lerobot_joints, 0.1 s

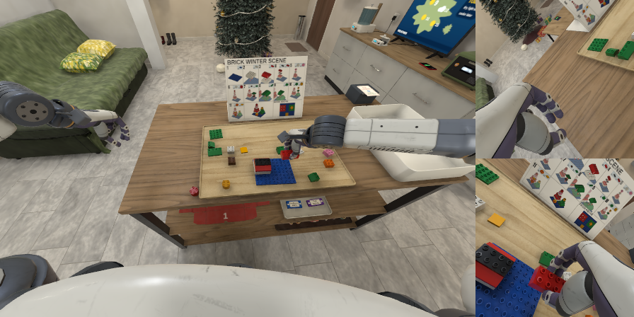R joints 102 48 -115 119 51 -58 78, 537 -158 907, 0 0 -100, 99 14 0, 25, tips 15 27 124, 25 67 126, 8 68 125, -10 43 56, -22 42 51. L joints 62 95 -59 116 84 -56 15, 469 429 990, 0 0 -100, -99 17 0, 16, tips 15 -31 124, 24 -62 126, 6 -62 125, -10 -40 66, -22 -39 60. Torso joints 659. Base. Head 5 51. Camera 125 7 1365, 62 6 -78, 9 -100 0
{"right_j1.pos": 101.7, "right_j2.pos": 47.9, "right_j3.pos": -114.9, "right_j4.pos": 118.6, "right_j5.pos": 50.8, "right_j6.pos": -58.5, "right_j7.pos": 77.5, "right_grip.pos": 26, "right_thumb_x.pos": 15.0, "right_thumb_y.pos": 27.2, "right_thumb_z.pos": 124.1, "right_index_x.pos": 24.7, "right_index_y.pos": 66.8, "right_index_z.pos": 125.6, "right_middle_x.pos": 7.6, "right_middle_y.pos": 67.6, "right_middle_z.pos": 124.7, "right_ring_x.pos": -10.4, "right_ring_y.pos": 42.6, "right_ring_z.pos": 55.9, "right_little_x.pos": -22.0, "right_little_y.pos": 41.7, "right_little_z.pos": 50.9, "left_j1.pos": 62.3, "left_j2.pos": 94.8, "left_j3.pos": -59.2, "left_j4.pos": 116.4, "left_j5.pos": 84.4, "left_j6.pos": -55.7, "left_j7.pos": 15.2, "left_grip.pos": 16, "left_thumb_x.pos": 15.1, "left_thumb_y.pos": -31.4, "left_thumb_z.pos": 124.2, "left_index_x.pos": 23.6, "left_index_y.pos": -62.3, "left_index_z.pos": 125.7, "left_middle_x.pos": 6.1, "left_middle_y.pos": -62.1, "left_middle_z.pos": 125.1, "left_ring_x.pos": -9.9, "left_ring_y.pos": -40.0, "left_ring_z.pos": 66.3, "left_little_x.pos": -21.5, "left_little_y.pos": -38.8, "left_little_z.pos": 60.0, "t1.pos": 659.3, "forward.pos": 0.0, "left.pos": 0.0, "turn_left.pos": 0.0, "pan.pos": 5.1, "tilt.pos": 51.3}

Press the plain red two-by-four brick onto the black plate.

{"right_j1.pos": 101.7, "right_j2.pos": 38.4, "right_j3.pos": -113.6, "right_j4.pos": 118.1, "right_j5.pos": 51.0, "right_j6.pos": -64.0, "right_j7.pos": 86.5, "right_grip.pos": 11, "right_thumb_x.pos": 21.3, "right_thumb_y.pos": 67.9, "right_thumb_z.pos": 104.2, "right_index_x.pos": 20.9, "right_index_y.pos": 43.9, "right_index_z.pos": 117.4, "right_middle_x.pos": 5.6, "right_middle_y.pos": 47.5, "right_middle_z.pos": 115.7, "right_ring_x.pos": -10.6, "right_ring_y.pos": 42.9, "right_ring_z.pos": 55.6, "right_little_x.pos": -21.4, "right_little_y.pos": 40.9, "right_little_z.pos": 51.6, "left_j1.pos": 62.3, "left_j2.pos": 94.8, "left_j3.pos": -59.3, "left_j4.pos": 116.4, "left_j5.pos": 84.5, "left_j6.pos": -55.5, "left_j7.pos": 15.1, "left_grip.pos": 16, "left_thumb_x.pos": 15.4, "left_thumb_y.pos": -31.7, "left_thumb_z.pos": 124.5, "left_index_x.pos": 23.6, "left_index_y.pos": -62.2, "left_index_z.pos": 125.7, "left_middle_x.pos": 6.1, "left_middle_y.pos": -62.9, "left_middle_z.pos": 125.7, "left_ring_x.pos": -9.9, "left_ring_y.pos": -40.0, "left_ring_z.pos": 66.4, "left_little_x.pos": -21.4, "left_little_y.pos": -39.4, "left_little_z.pos": 59.7, "t1.pos": 659.2, "forward.pos": 0.0, "left.pos": 0.0, "turn_left.pos": 0.0, "pan.pos": 5.1, "tilt.pos": 51.3}
